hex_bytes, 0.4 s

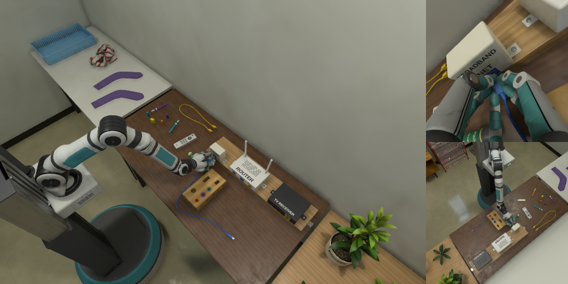R -74 1235 806, 59 58 57, -45 81 -37, 14, tips 0 -14 147, 14 -5 147, 12 9 146, -12 10 147, -14 -5 146. Base. Camera 2049, -4 80 60, 100 5 0

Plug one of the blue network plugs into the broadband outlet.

7F67B580B87A7FE7F8DB9800800800800800800800800800800800800800800800800800800
